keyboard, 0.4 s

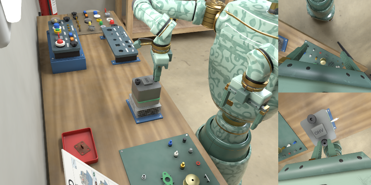R 105 565 771, 0 100 1, -13 -1 99, 19. L 359 542 554, -1 100 1, 60 1 -80, 110. Base. Camera 740, 4 65 76, 100 -6 0

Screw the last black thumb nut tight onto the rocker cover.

R> e38 x19
